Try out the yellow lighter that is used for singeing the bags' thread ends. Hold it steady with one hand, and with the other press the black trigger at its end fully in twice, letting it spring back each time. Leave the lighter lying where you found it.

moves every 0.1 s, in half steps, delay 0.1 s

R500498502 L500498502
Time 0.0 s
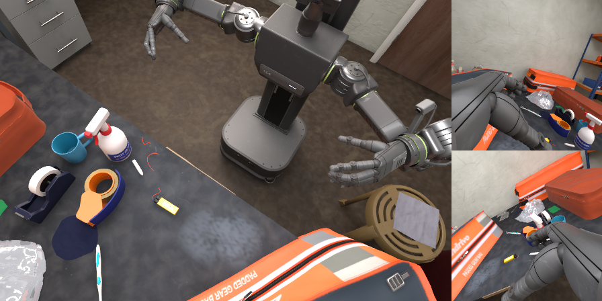C564 R471634393550541423414510449080t513490603i518589604m503590605r489590602l476588586e464664496 L566613304416543533546526585081t513510603i518411604m503411605r489410602l476412586e650662333

Lt506497501i500497499m500499500
Lt531478501i501492497m500492499r500497499
R502500501 L502500501t548452489i503479488m500481496r499489496l498496498
Lt542431472i504474481m500470487r497477488l495492494
Lt509426460i504478481m500472483r496475483l492487488
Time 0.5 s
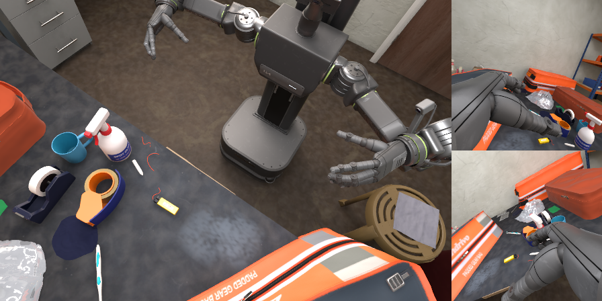C564 R471634393550541423414510449080t513490603i518589604m503590605r489590602l476588586e464664496 L566613304416543533546526585064t561467595i520392594m503391601r488398598l475409584e650662333

Lt489447469i502488488m500485489r497482486l492488488
Lt483472483i501496496m500492493r499493493l495494494
Lt492491495i499500500m500497498l498498497
Lt495504504i494520515m500515510r500509508l499501501
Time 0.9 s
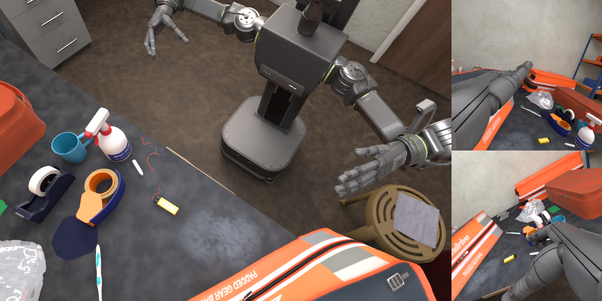C564 R471634393550541423414510449080t513490603i518589604m503590605r489590602l476588586e464664496 L566613304416543533546526585025t552416564i522383586m503374588r486381585l468401576e650662333

Lt493518510i492549523m500561515r502543517l501519510
Lt485529510i494566516m501585487r505576499l509552505
Lt475537501i498552505m502567462r505571466l513562480
Lt476532495i500527498m502530462r503540458l510543463
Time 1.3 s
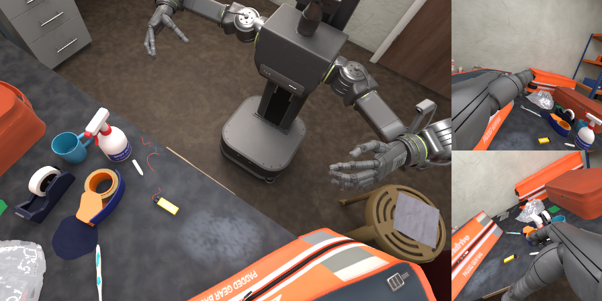C564 R471634393550541423414510449080t513490603i518589604m503590605r489590602l476588586e464664496 L566613304416543533546526585000t535442574i514448608m504458582r490456586l475453582e650662333

Lt484519495m501506481r501510473l507515471
Lt493508497i500506498m500501494
Lm500500498r500500495l500500496
R501502496500500502500t500501500i500499500r500496500l500497502 Lt498502498
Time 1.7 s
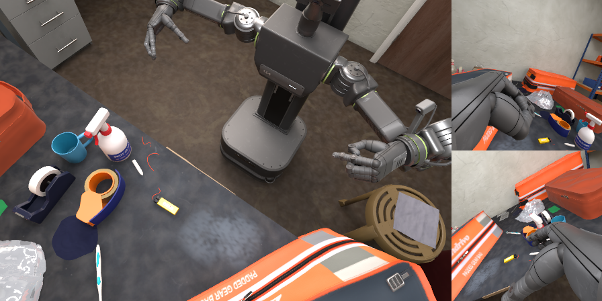C564 R471634393550541423414510449080t513490603i518589604m503590605r489590602l476588586e464664496 L566613304416543533546526585000t520461569i514458605m505464563r491466559l482468553e650662333

R503508485503498505500t500512503i500494502m500497501r500494500l500496502 Lt498502499
R503520462507496511500t500502501i500498501m500497500r500498500l500499501
R504536437510492518500t500505501i500494501m500492500r500495500l500496502
R505550410514490523500t500507500i500490500m500489500r500491500l500494503
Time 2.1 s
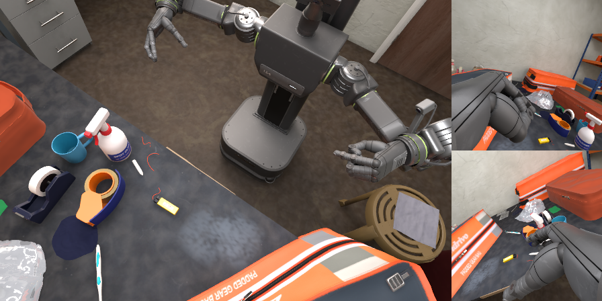C564 R471636389549545425415508448078t513495605i518586605m503587606r489586602l476585587e460667487 L566613304416543533546526585000t518463568i514460604m505463563r491466556l481468551e650662333

R507562391515488529500t500511500m500489500r500488500l500493503e476518391
R508568379518486533500t500509499m500490499r500495500l501492503e483504387
R509570374519486535500t500501499m500495500r500495500l500497501e491496391
R509572373519486537500t500502500i500497500m500497500l500497501e497500385
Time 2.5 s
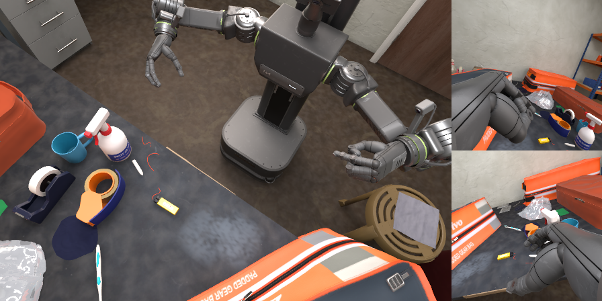C564 R472648369546561435419499442056t513506605i518575606m503573605r490575602l477576591e457669467 L566613304416543533546526585000t518463568i514460604m505463563r491466556l481468551e650662333

R509572373519486537500t500506500
R509572373519486537500t500514499i500494500m500497499l500498500
R509572374519488537500t500501500i500501500m500499500
R509574374519488537500t500496500i500500499
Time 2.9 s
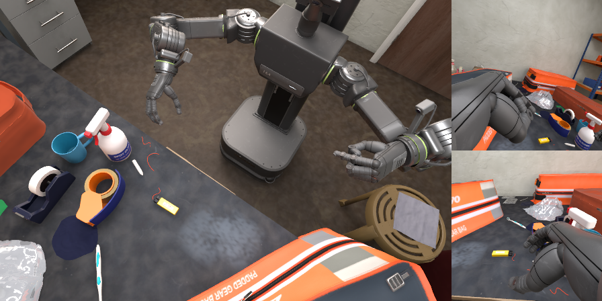C564 R473662346536577448426490433044t513514604i518571606m503571605r490572602l477574592e459670446 L566613304416543533546526585000t518463568i514460604m505463563r491466556l481468551e650662333

R509574374519486537500t500493500m500501500
R509574373519486535500i500499500m500501500
R509574373519486535500e561492385
R509568381516488533500e568488389
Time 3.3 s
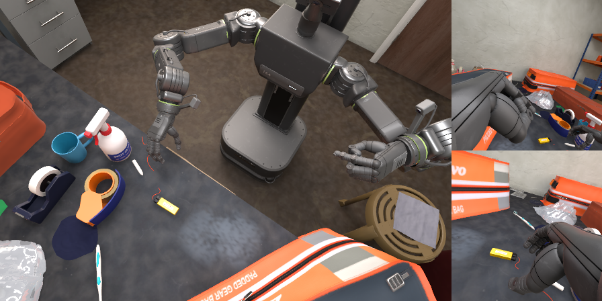C564 R474676324523589461436484425051t513507604i518572605m503572605r490572602l477574591e467670425 L566613304416543533546526585000t518463568i514460604m505463563r491466556l481468551e650662333

R508560395514490532500e573496400
R505548419510492524500
R504534446506494517500
R499520471502498510500
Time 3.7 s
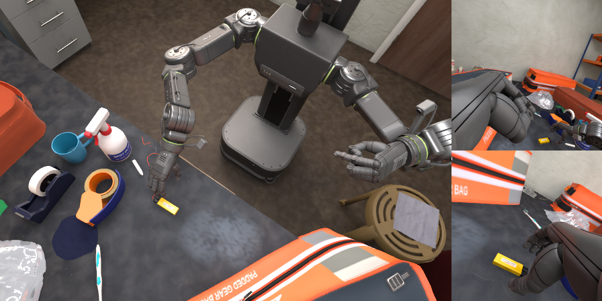C564 R475687305508596472445481419052t513507604i518571605m503572605r490572602l477574591e479669410 L566613304416543533546526585000t518463568i514460604m505463563r491466556l481468551e650662333

R497506488501500506500
hold
hold
hold
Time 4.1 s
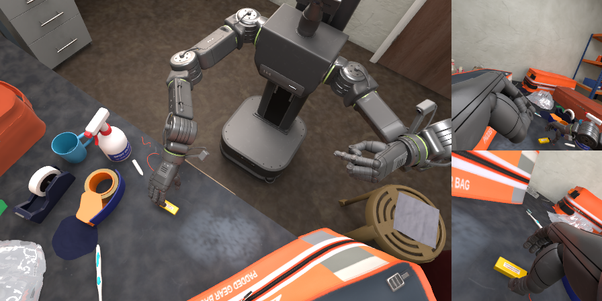C564 R474688303506596473445480419052t513507604i518571605m503572605r490572602l477574591e480669408 L566613304416543533546526585000t518463568i514460604m505463563r491466556l481468551e650662333

hold
hold
R499498504
R499498506
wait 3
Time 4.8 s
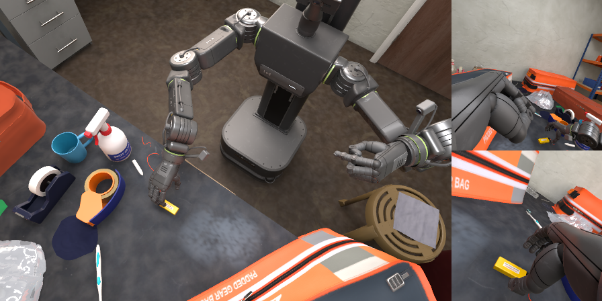C564 R474688303506596473445480419052t513507604i518571605m503572605r490572602l477574591e480669408 L566613304416543533546526585000t518463568i514460604m505463563r491466556l481468551e650662333

R495508497503500497500
R491520490509500494500t500502500r500499500l500499500
R486540477516500490500t500501500i500499500m500499500
R485552471522502489500
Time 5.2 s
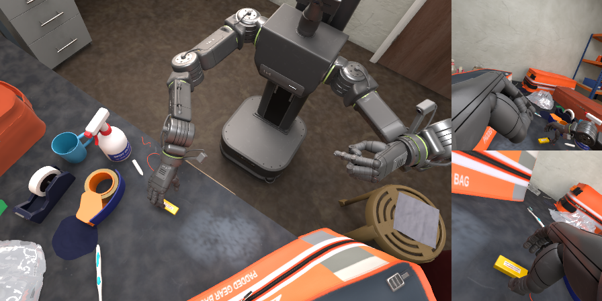C564 R473692301509597478445486418051t513508604i518571605m503572605r490571602l477573591e484668405 L566613304416543533546526585000t518463568i514460604m505463563r491466556l481468551e650662333

R491554478519502491500
R495546489511502495500
R498536499
R497526503
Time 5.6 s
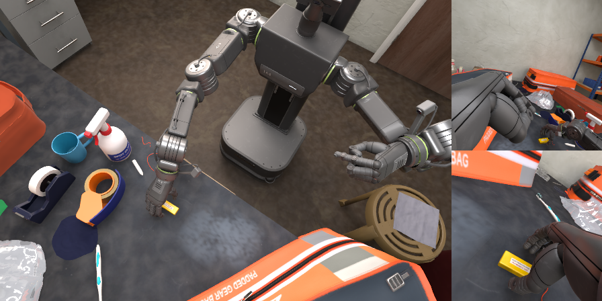C564 R472701298513598486444496417050t513508604i518571605m503571605r490571602l477573591e495667397 L566613304416543533546526585000t518463568i514460604m505463563r491466556l481468551e650662333

R499516504
R501508504
hold
hold
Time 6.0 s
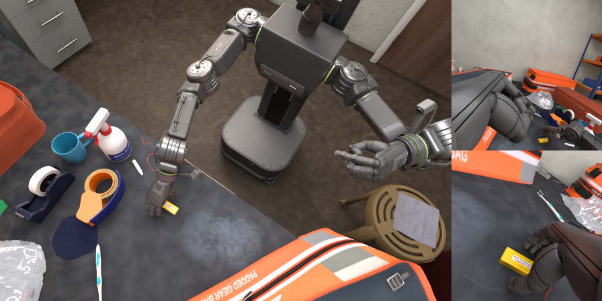C564 R472702298513598486444496418049t513509604i518571605m503571605r490571602l477573591e495668397 L566613304416543533546526585000t518463568i514460604m505463563r491466556l481468551e650662333

hold
R500506502500500500500t500505500i500495500m500495500r500495500l500494500
R500504502
Ri500495500m500495500r500495500l500494500 L499498502
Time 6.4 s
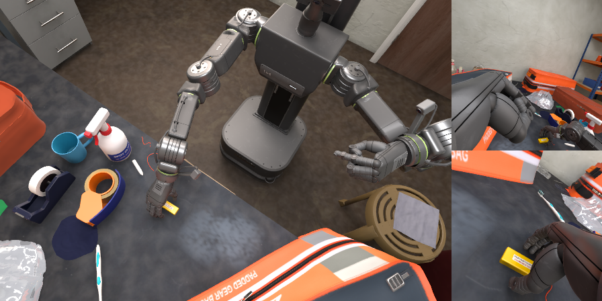C564 R472702298513598487444496417046t512509604i518567605m503569605r490568602l477568591e495667396 L566613304416543533546526585000t518463568i514460604m505463563r491466556l481468551e650662333

R499504502t500505500i500495500m500495500r500495500l500494500
Rt500505500i500495500m500495500r500495500l500494500
Ri500495500m500495500r500495500l500494500
Rt500505500i500495500m500495500r500495500l500494500
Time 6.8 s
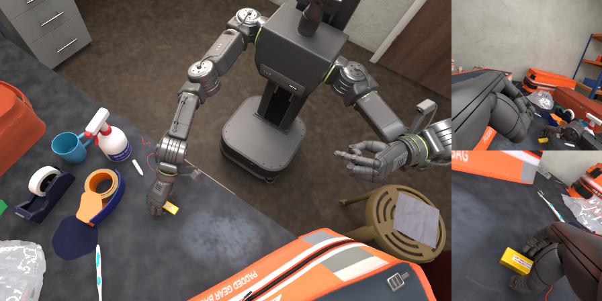C564 R472702298513598487444496417039t513511604i518561605m504564605r490562602l477561591e495667396 L566613304416543533546526585000t518463568i514460604m505463563r491466556l481468551e650662333

Rt500505500i500495500m500495500r500495500l500495500
Rt500505500i500494500m500495500r500495500l500495500
Rt500506500i500494500m500495500r500495500l500495500
Ri500494500m500495500r500495500l500495500
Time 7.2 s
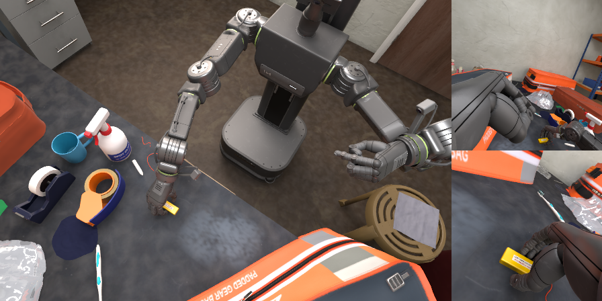C564 R472702298513598487444496417030t513513605i518553606m504558605r490555602l477553592e495667396 L566613304416543533546526585000t518463568i514460604m505463563r491466556l481468551e650662333

Rt500506500i500494500m500495500r500495500l500495500
Rt500506500i500494500m500495500r500494500l500495500
Rt500507500i500494500m500495500r500494500l500495500
Rt500503500i500498500m500495500r500494500l500495500
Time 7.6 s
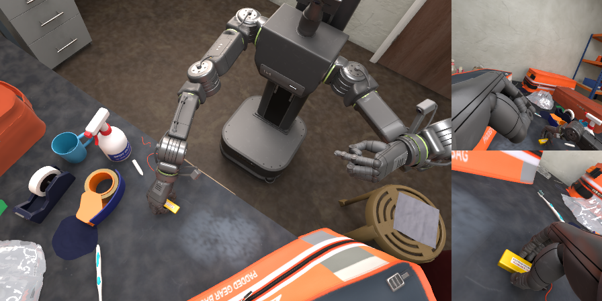C564 R472702298513598486444496417023t513515605i518548606m504552605r490549603l477547592e495667396 L566613304416543533546526585000t518463568i514460604m505463563r491466556l481468551e650662333

Ri500499499m500495500r500499499l500496500
Rm500495500r500500499l500501500
Rm500495500
Rt500506500i500498500m499500500l500499500
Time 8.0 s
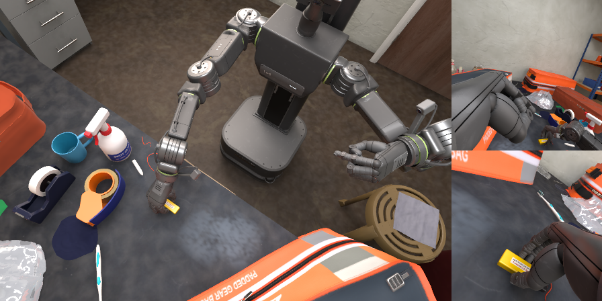C564 R472702298513598486444496417022t513514605i518549606m504549605r489549602l477547592e495667396 L566613304416543533546526585000t518463568i514460604m505463563r491466556l481468551e650662333

Rt501521496i499491497m500497498r500498499l500499500
Rt503535488i499483493m500493496r500497499
Rt504543481i499478489m501489495r501495498l501497499
hold
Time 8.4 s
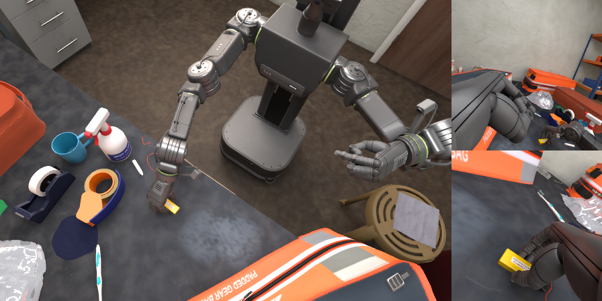C564 R472702298513598487444496417018t514518605i519548606m503548605r489548602l477546592e495667396 L566613304416543533546526585000t518463568i514460604m505463563r491466556l481468551e650662333

Rt504542481i497476488m501488495
hold
Rl500499500
hold
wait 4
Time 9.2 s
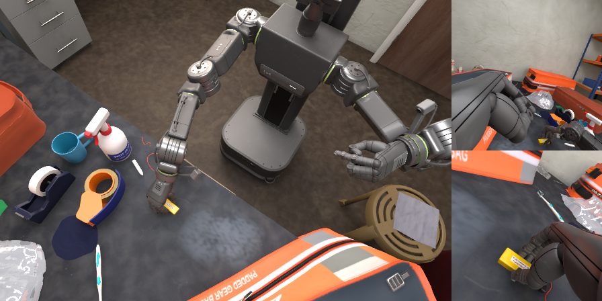C564 R471702298513598486444496417017t515518605i518548606m505548605r490548601l477544591e495667397 L566613304416543533546526585000t518463568i514460604m505463563r491466556l481468551e650662333

hold
hold
Rt502542480
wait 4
R501498504
R501486504
R505470503500498508500 L492500502498500499500
R511452502502496526500t500535486i498479490m499490495r500498499 L481502505495498495500
R517444502504492544500t499531489i498480491m499491496 L455508509487494487500
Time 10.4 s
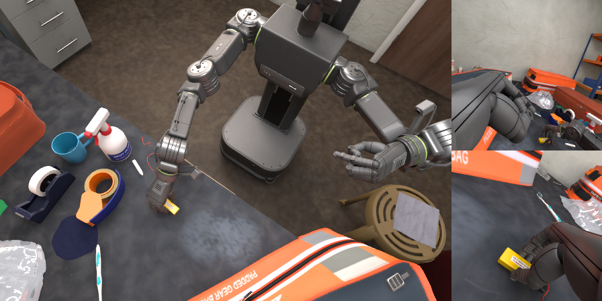C564 R472697297504599488446491416018t514518605i518549606m504548605r490548602l477544591e495666397 L564613304416545531546526585000t518463568i514460604m505463563r491466556l481468551e649662333

R521442501506490558500 L422514510478490478500
R523442501506488567500 L392522511470486470500
R523444501507488570500t500535486i499478490m501490495 L367528513463482464500
R525446500507488570500t501539483i499476488m501488494r500497499e511474495 L353532514460480460500e396452486
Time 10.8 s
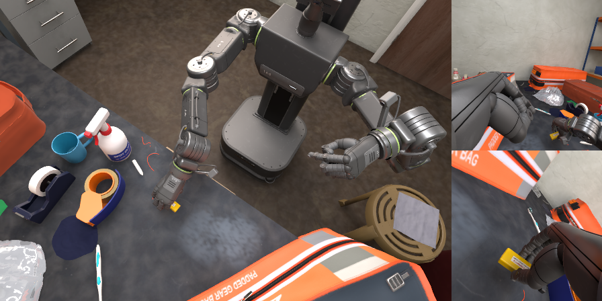C564 R474688297469595490457477413018t514518605i517549606m504548606r490548602l477544591e495662397 L548618305423562517545532583000t518463568i514460604m505463563r491466556l481468551e638657330

R525448500507488570500t499532489i499480491m500490496r500498499e513474495 L348534516457480459500e394436496
R523450501507488570500e515476494 L346536516457478459500e391424508
R522452499507488570500m500490495 L346536516455478457500e379422521
R520452499507488570500 L343536515455478457500e371422535
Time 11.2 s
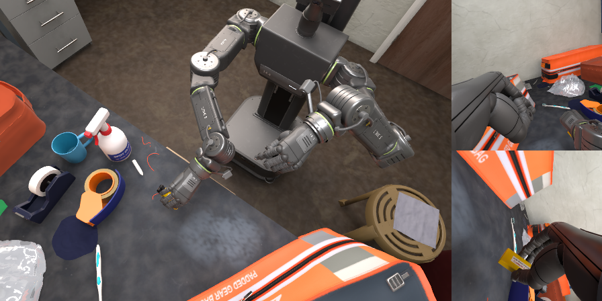C564 R477678297432573490476466409018t513517605i518548606m503548606r490548602l477544592e497658396 L521625306442581490545542579000t518463568i514460604m505463563r491466556l481468551e618644331

R520454499507488570500r500498500 L343536515455480457500e353430549
R521456501505488571500 L349538513456480461500e346450561
R519458502505488571500 L359540511458480463500e341474573
R516462500506488568500 L386548505466484471500e365498565
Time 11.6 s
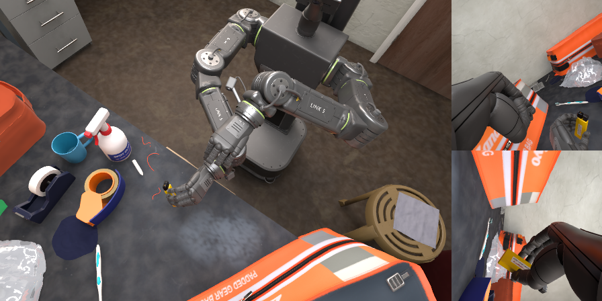C564 R480668296406532486502464407018t513517605i518548606m503548605r489548602l477544592e498655396 L491633307469586459548551571000t518463568i514460604m505463563r491466556l481468551e591634341

R515464501507490562500t500533488r501497499 L423560496479490480500e409518542
R515472501506492550500 L458564487487496491500
R513480501502494534500 L482556486495498497500
R506488501501496520500 L493536489
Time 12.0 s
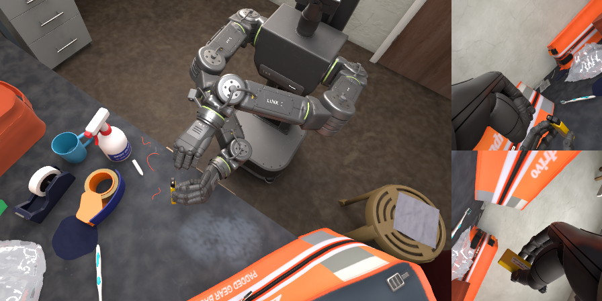C564 R482663295402506482516470406018t513517605i518548606m503548605r490548602l477544592e498653396 L484643305476585452549553569000t518463568i514460604m505463563r491466556l481468551e580638346

R502492501500498510500 L499518496
R500496502
hold
hold
hold
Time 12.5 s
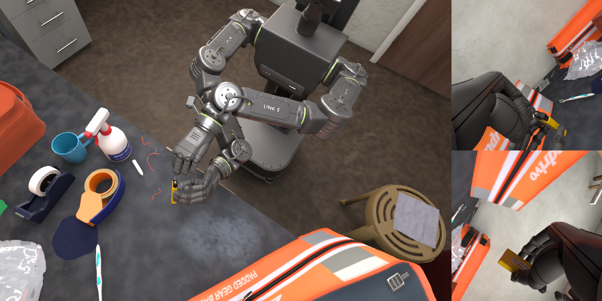C564 R482662295402502481518471406018t513517605i518548606m503548605r490548602l477544592e498653396 L483645304476584452549553569000t518463568i514460604m505463563r491466556l481468551e580639345

hold
L503498503
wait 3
L501502504482510502500
L502506508465522506500
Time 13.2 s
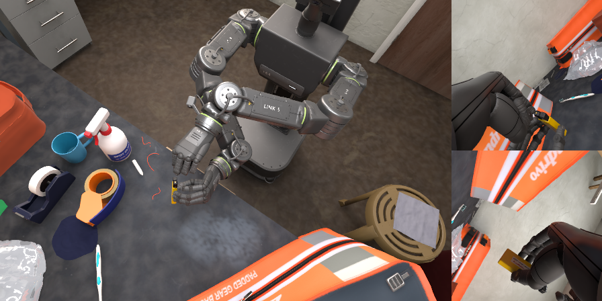C564 R483662295402502481518471406018t513517605i518548606m503548605r490548602l477544592e498653396 L484645305475584452549554569000t518463568i514460604m505463563r491466556l481468551e581639345

R502498501 L500510510454530507500
L500514510454530507500
L499516506468522505500
L498518500
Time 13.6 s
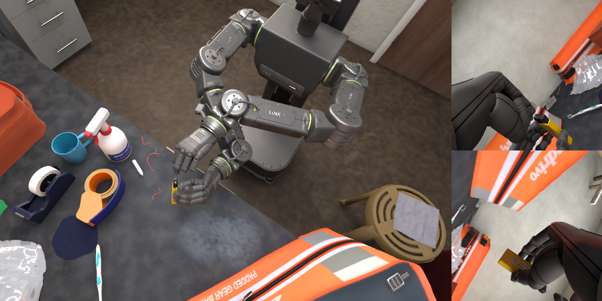C564 R483662295402502481518471406018t513517605i518548606m503548605r490548602l477544592e498653396 L483647305462566436556572541000t518463568i514460604m505463563r491466556l481468551e589643338

L499518496e503510495
L499518494e498506499
L501516494
Rr500498499l499500500 L501516494
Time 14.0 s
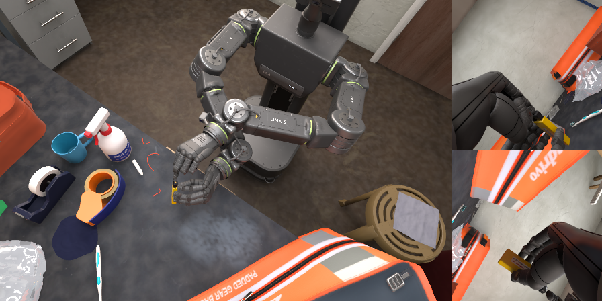C564 R483662295402502481518471406018t513517605i518548606m503548605r490548602l477544592e498653396 L483650304460565435556573539000t518463568i514459604m505463563r491466556l481468551e589645338

Rt500534487i498480490m501490495r500497499 L500516492i500498501
Rt501538485i498478489m501489494 L500516492
Rt501541482i498476487m501488493r500496499l501499500 L500514492
Rt502542481i497475487m501487493r500495498l502498499 L500514492i500503499
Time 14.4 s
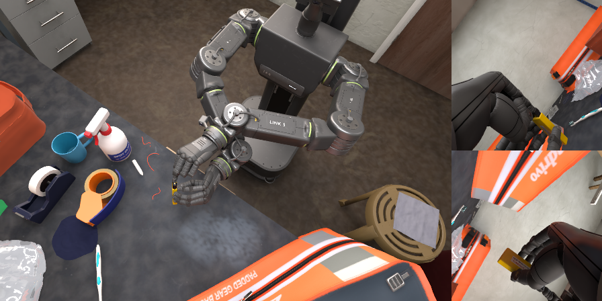C564 R483662295402502481518471406018t514518605i518548606m504548606r490549602l476544592e498653396 L483652303460565436556573539000t518463568i514456606m505463563r491466556l481468551e589646337

L500516490i500504499
L500516490i500505499
Li501505498
hold
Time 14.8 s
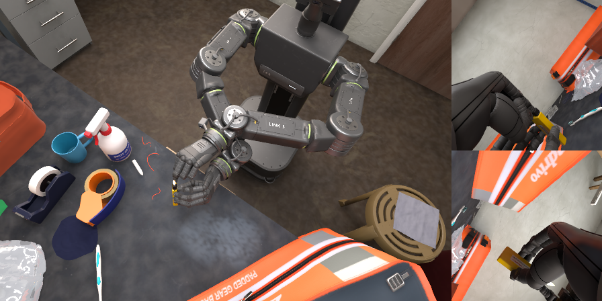C564 R483663295402502480518471406017t516518605i519549606m507548606r489548602l478543591e498653396 L482653302460565435556573539000t518463568i514459605m505463563r491466556l481468551e589647337

Li500503499
Li500502500
Rt498541481i497474486m497487493
L502510493i501505498
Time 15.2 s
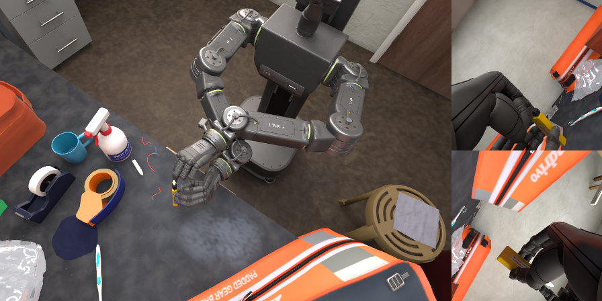C564 R483663295402502480518471406017t516519605i519549606m506548606r489548602l478543591e498653396 L482653302460565435556573539000t518463568i514459605m505463563r491466556l481468551e589647337

L502512493
Rt497540481i498472485m501486492 Li501503499
hold
L501512494i500501500
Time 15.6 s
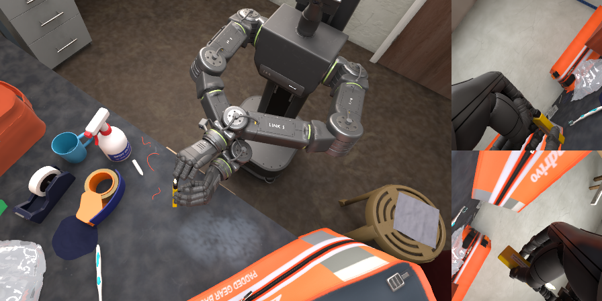C564 R483663295402502480518471406016t517520605i517550607m500548605r489547602l478543591e498653396 L482653302460565436556573539000t518463568i515462604m505463563r491466556l481468551e589647337

Rt495539482m504486492 Li500503499
Li500502499
Li500501499
Rt494539481m499487493 L501510494
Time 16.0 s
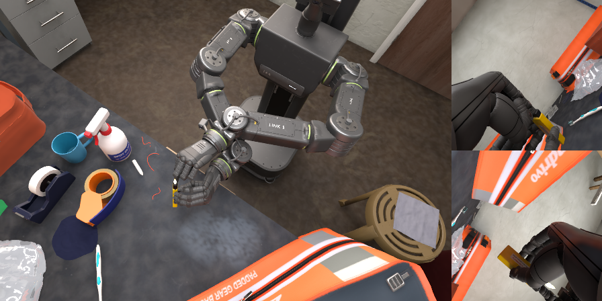C564 R483663295402502480518471406017t517519605i518549606m506548605r489547602l478543591e498653396 L482653302460565435556573539000t518463568i515462604m505463563r491466556l481468551e589647337

L501504498
L501494504
Rt493539481m502486492 L502482510
L502472516i499500500
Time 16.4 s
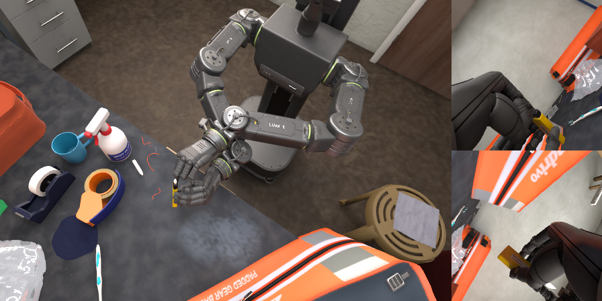C564 R483662295402502481518471406017t516519605i517549606m504548605r489547602l478543591e498653396 L483652303460565436556573539000t518463568i515462604m505463563r491466556l481468551e589646337

L502470518
Rt495542481i498474486m496490495r501497499 L502472516i499499500
Rt496537486i499481491m496494498r501498499 L502482510i500499500
Rt497534488i499484492l502497499
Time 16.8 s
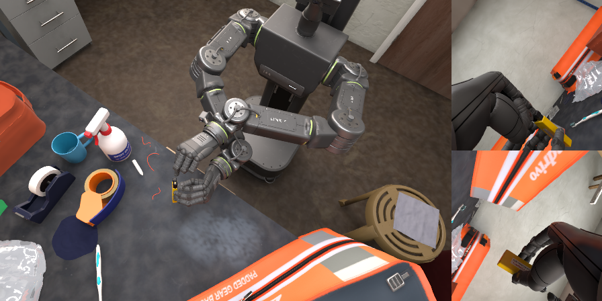C564 R483662295402502481518471406018t509516605i517546605m504547605r490548602l476546592e498653396 L483647305460565436556573539000t518463568i515462604m505463563r491466556l481468551e589644338

Rm500492496 Li499496501
Rt500534489r500497499
hold
Li500499501
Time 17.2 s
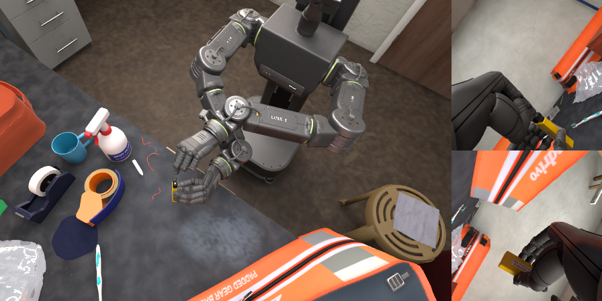C564 R483662295402502481518471406018t508515605i517545605m503547605r489549602l477546592e498653396 L483647305460565436556573539000t518463568i515462604m505463563r491466556l481468551e589644338

hold
Rt502535489m501493497l501497499 Li500499500
hold
hold
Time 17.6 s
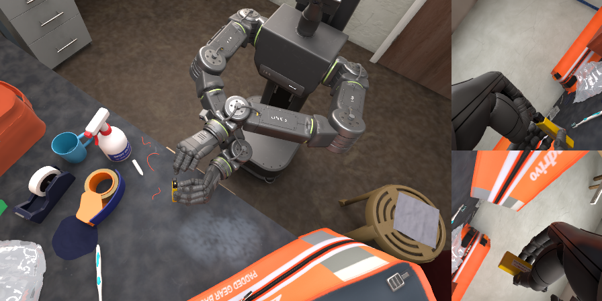C564 R483662295402502481518471406018t509515605i517545605m504547605r489548602l477546592e498653396 L483647305460565436556573539000t518463568i515461604m505463563r491466556l481468551e589644338

Rt503535489 Li500501500
L500498502
L500496500i500501500
L498494499i500499500
